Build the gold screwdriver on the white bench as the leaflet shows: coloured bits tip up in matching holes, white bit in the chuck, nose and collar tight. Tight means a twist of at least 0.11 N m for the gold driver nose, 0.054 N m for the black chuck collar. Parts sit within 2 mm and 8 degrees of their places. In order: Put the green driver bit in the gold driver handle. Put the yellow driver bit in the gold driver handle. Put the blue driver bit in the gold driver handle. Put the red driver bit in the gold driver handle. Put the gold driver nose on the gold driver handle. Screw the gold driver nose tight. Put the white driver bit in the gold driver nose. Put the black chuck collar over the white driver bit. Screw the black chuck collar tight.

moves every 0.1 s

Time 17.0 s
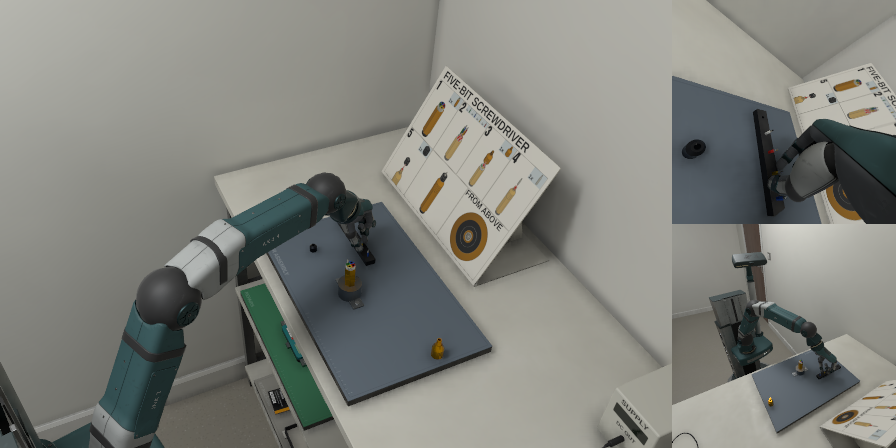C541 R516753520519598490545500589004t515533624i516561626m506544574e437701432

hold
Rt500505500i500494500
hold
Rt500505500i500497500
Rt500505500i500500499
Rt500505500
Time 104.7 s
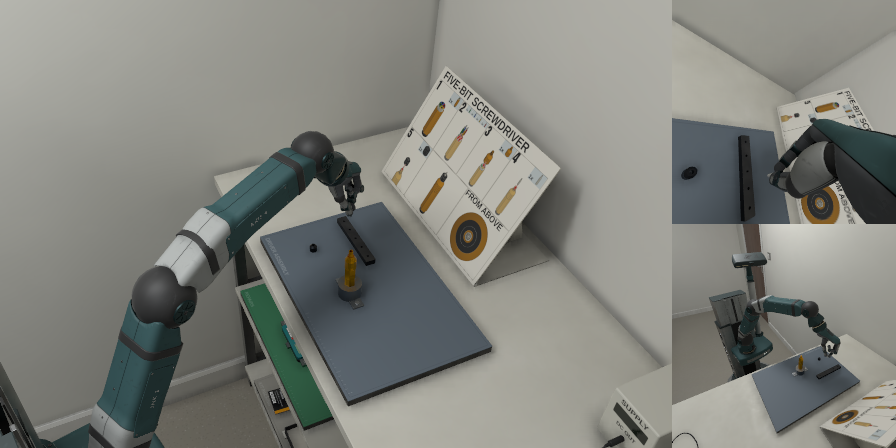C541 R510729520520598491542499591000t515538624i516554626m506544570e435700433

R499476455500506501500
R500480453499506501500
R501485453499506500500
R501489456500506500500
R500494464500505500500
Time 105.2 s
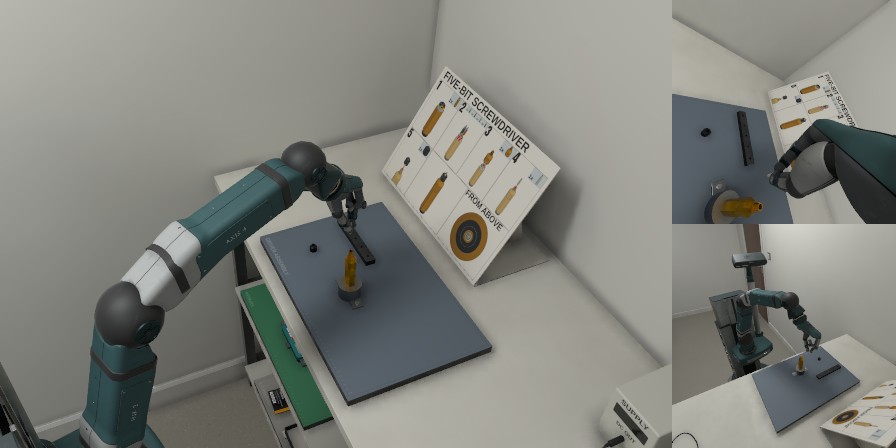C541 R509721497519598490552499585000t515538624i516554626m506544570e426694418

R501498472499504500500
R501501482499503500500
R501501488
R501501494
R501501497
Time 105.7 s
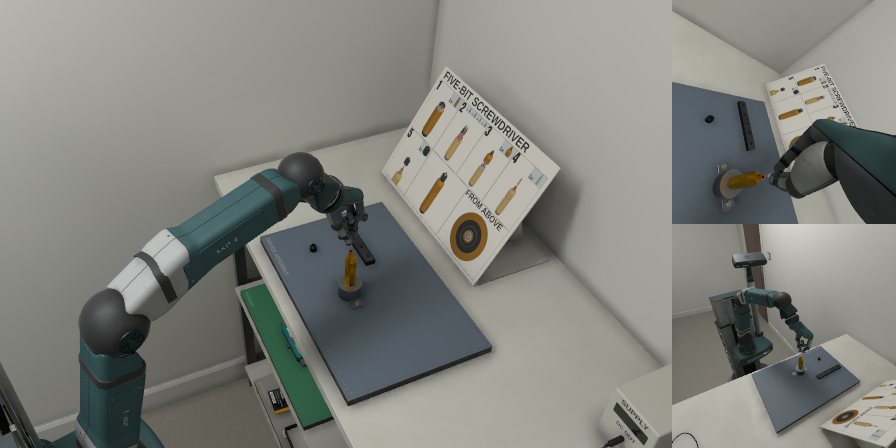C541 R509721490518598488555500584000t515538624i516554626m506544570e422692413

R501501499
hold
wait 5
R500501501
R501502501
R501504501
